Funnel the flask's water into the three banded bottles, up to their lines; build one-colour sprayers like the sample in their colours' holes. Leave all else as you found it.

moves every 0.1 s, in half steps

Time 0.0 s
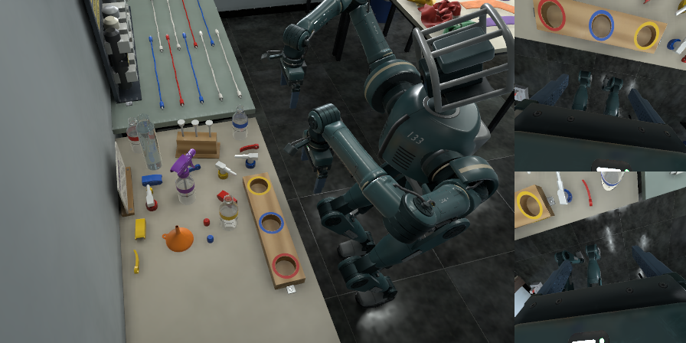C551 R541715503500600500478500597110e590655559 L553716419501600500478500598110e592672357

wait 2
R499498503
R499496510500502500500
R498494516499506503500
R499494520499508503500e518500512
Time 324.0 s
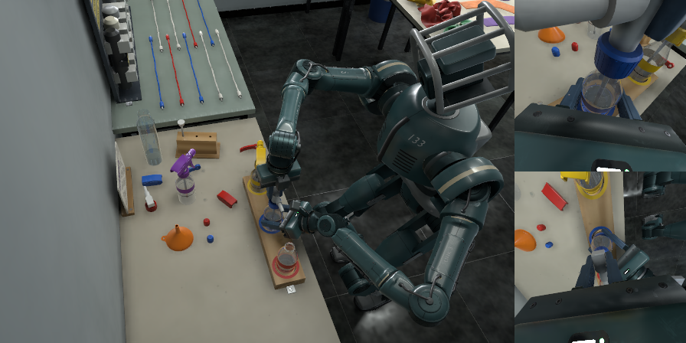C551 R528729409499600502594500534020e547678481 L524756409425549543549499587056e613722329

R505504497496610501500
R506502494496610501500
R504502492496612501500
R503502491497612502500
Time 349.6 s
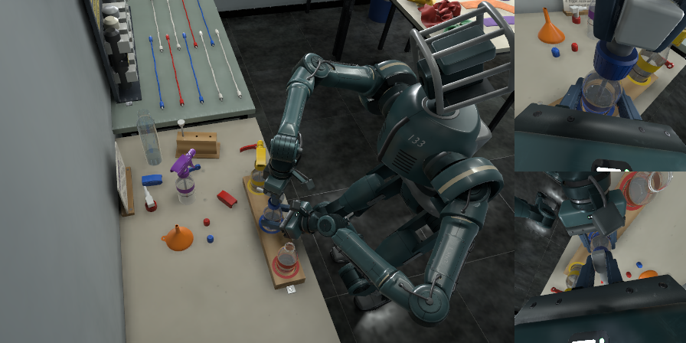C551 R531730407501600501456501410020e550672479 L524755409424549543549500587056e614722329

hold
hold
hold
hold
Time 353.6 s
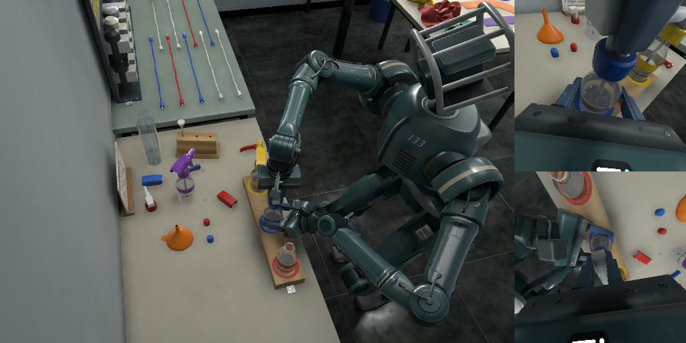C551 R529730406500600500400500493020e552668477 L524755410424549544550500587064e613722329

hold
R500498500498496501500
R500496500498492501500
R502494499500464500500
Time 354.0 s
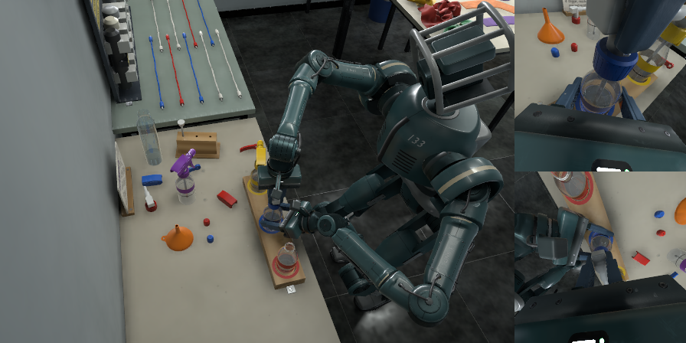C551 R529730406500600499401500487020e552668478 L524755410424549543549500587064e613722329

R504494499500428500500
R506498501500408500500
R506500501499406498500
R506502501501434497500
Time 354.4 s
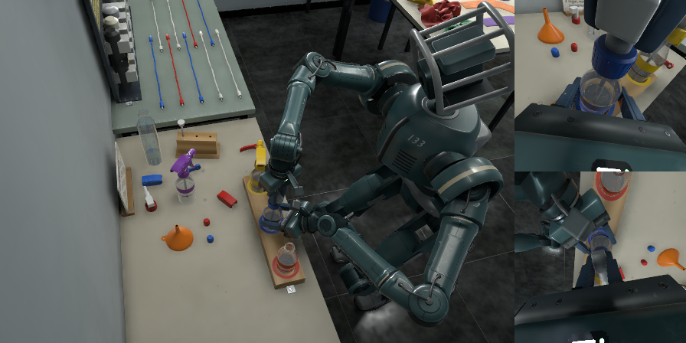C551 R530730406500600500424500435020e551671479 L524755410424549543549500587064e613722329

R503506501500468500500
hold
hold
R499502498499500498500
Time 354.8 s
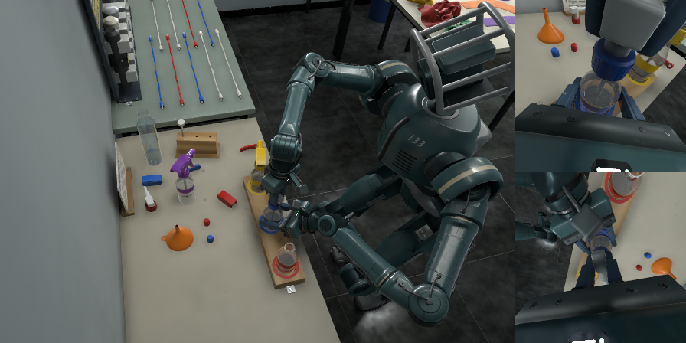C551 R530730406501600500434500425020e550671479 L524755410424549543549500587064e613722329

hold
hold
hold
hold
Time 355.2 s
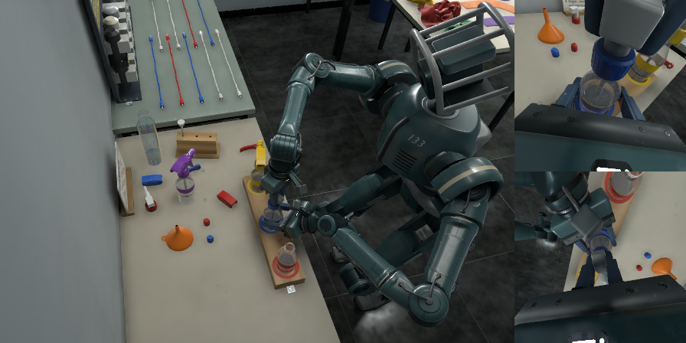C551 R530730406501600500434500425020e550672479 L524755410424549543549500587064e613722329

hold
hold
hold
L500500500500500500487
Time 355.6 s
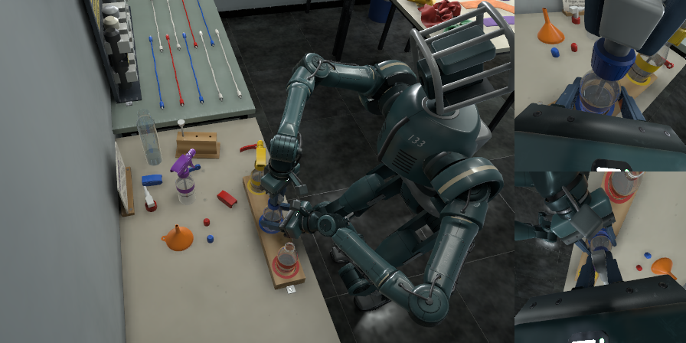C551 R530730406501600500434500425020e550672479 L524755410424549543549500587064e613722329

hold
hold
L502500503
hold
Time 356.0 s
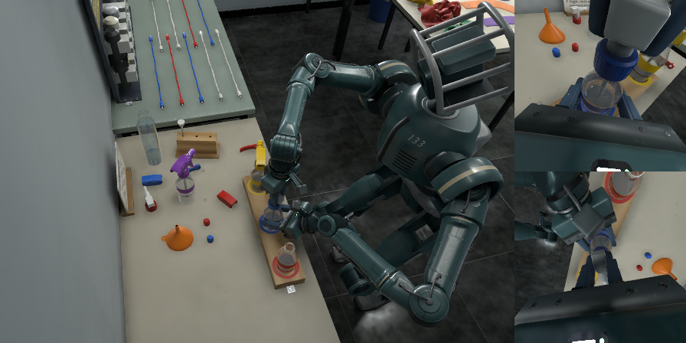C551 R530730406501600500434501425020e550672479 L524755409424549543549500587057e614722329

L502500503500500500493
R499502498498506501500e503494501
R497502499498526501500e504490499
R496502498498554501500
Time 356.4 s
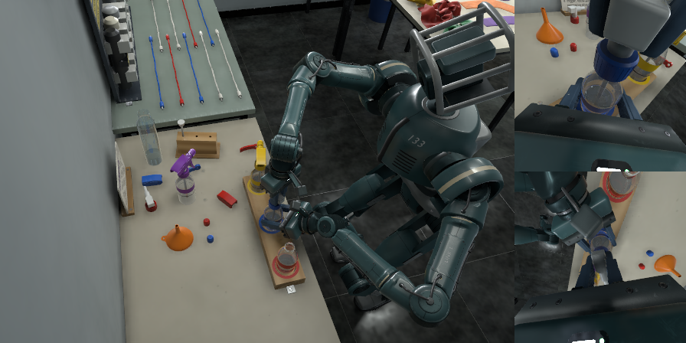C551 R531730406501600500430501429020e551670478 L524755409425549545551500586057e614722329

R491502497498588501500
R491502497497604499500
R489502498498592501500
R493502497498568501500
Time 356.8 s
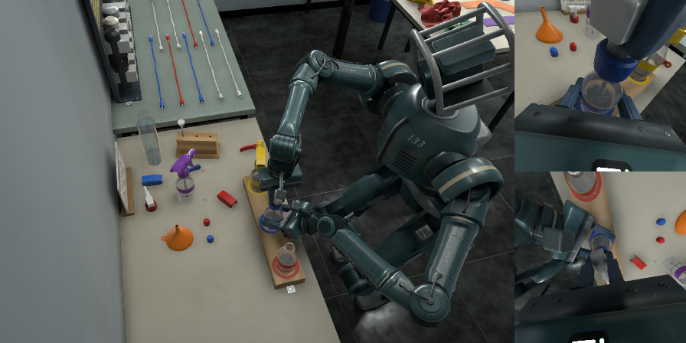C551 R530730406501600500401501483022e552668478 L524755409426549545551499586058e614721329

R493502497498540501500
R494502499
hold
hold
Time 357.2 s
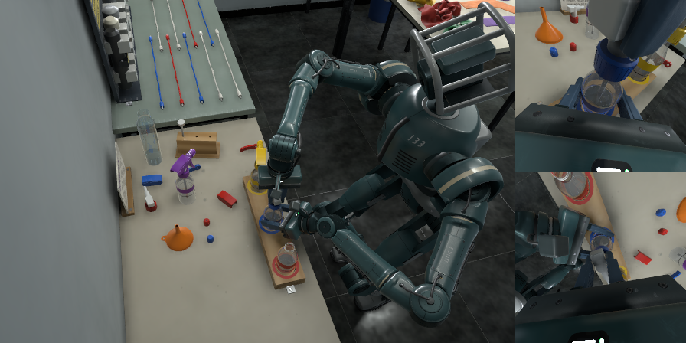C551 R530730406501600500400501492022e552668478 L524755409425549545551499586058e614721329

hold
hold
hold
hold
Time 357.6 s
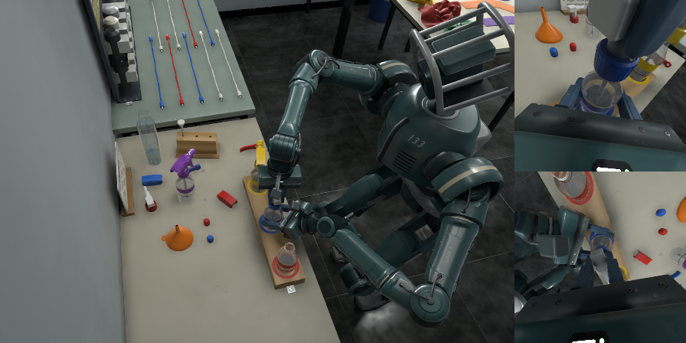C551 R530730406501600500400501492022e552668478 L524755409425549545551499586058e614721329

hold
hold
hold
hold
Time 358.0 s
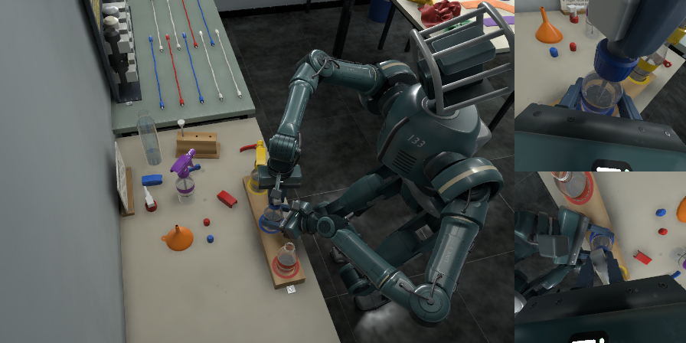C551 R530730406501600500400501492022e552668478 L524755409425549545551499586058e614721329

hold
hold
hold
hold
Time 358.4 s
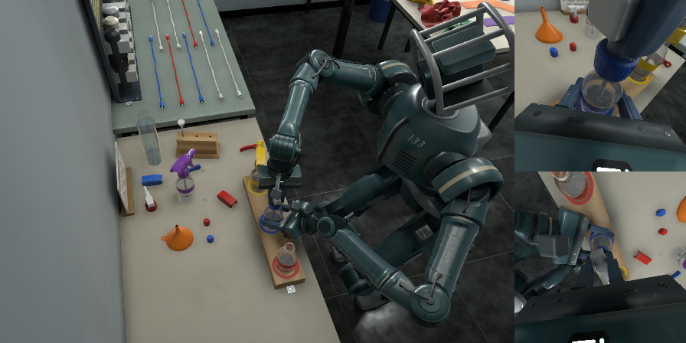C551 R530730406501600499400501492022e552668478 L524755409425549545551499586058e614721329

hold
hold
hold
hold
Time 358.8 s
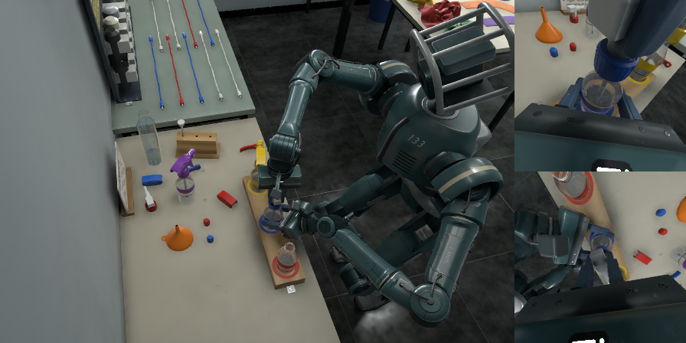C551 R530730406501600499400501492022e552668478 L524755409425549545551499586058e614721329

hold
hold
hold
hold
